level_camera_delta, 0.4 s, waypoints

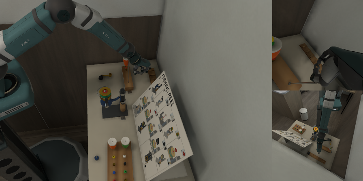R 58 860 831, -10 99 -1, 93 10 36, 9, tips 18 30 107, 19 62 108, 7 44 63. Base. Camera 973, 3 77 63, 100 -4 0

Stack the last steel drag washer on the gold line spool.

R423462423500508499491t500507497i501492496m500500499 B500500500
